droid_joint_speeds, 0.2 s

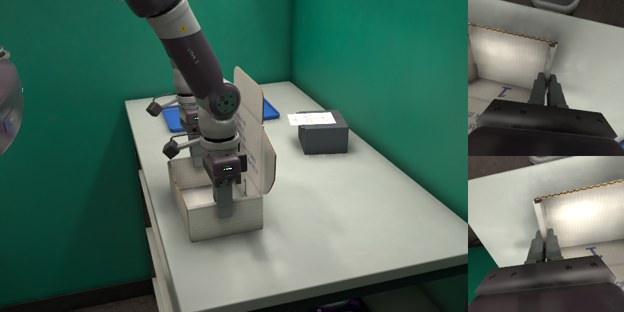R joints -11 49 37 68 0 27 10, 481 -107 61, 0 -1 -100, -2 100 -1, 9. L joints -8 51 27 79 19 23 -9, 477 103 67, 0 -13 -99, -2 99 -13, 11. Torso joints 825. Base. Camera 291 -958 585, 22 88 -43, 96 -26 -4

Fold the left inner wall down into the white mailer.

[0.00, 0.00, 0.00, 0.00, 0.00, 0.00, 0.00, 1.00, -0.06, 0.11, -0.05, -0.03, -0.22, -0.05, 0.26, 0.92, -0.001, 0.000, 0.000, 0.00]
